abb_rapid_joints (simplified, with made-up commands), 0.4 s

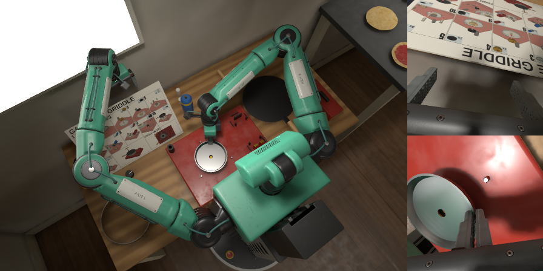R joints 108 22 -104 120 -61 63 -148, 362 22 109, -30 20 -93, 79 -51 -36, 4. L joints 119 30 -107 71 114 -97 39, 685 222 290, 0 0 -100, 0 100 0, 110. Torso joints 598. Base. Camera 2 251 1280, 32 -18 -93, -57 -82 -4
T_ROB_R: MoveAbsJ [108.3,21.8,-103.8,120.3,-60.6,63.5,-148.5], v10, fine, tool0;
T_ROB_R: g_MoveTo 3.6;
T_ROB_L: MoveAbsJ [119.4,30.4,-106.7,71.2,114.0,-97.0,38.7], v10, fine, tool0;
T_ROB_L: g_MoveTo 110.0;
Set_torso [598.2];
Set_base [0.0,0.0,0.0];

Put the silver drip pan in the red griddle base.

T_ROB_R: MoveAbsJ [106.9,21.8,-104.8,120.3,-62.2,62.6,-148.6], v40, fine, tool0;
T_ROB_R: g_MoveTo 0.1;
